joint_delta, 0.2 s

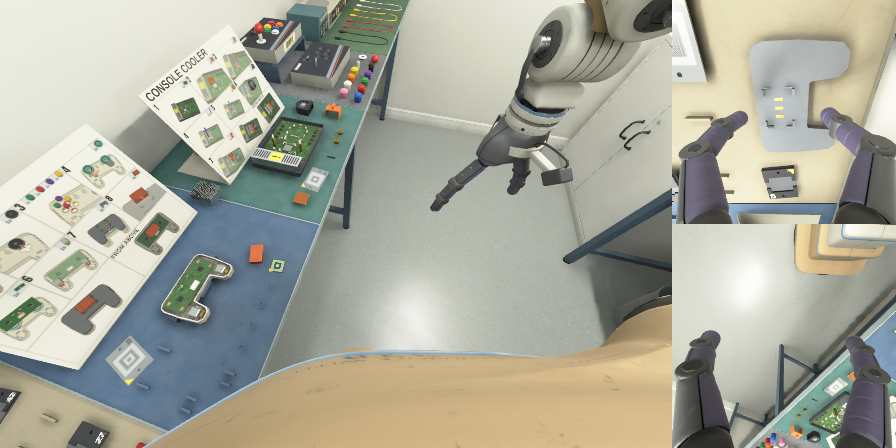R joints -37 136 40 129 -61 22 74, 307 -324 270, 0 0 -100, 0 100 0, 126, tips 0 -74 146, 0 74 147. L joints 91 100 -133 66 -51 15 -58, 86 716 49, 0 0 -100, 48 88 0, 75, tips 0 46 146, 0 -46 147. Torso joints 633. Base. Camera 82 -15 630, 53 -14 -83, -25 -97 0

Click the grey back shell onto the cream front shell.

R500500500499500500500500 L503474428497568523544501t500500500i500500500 B500500500
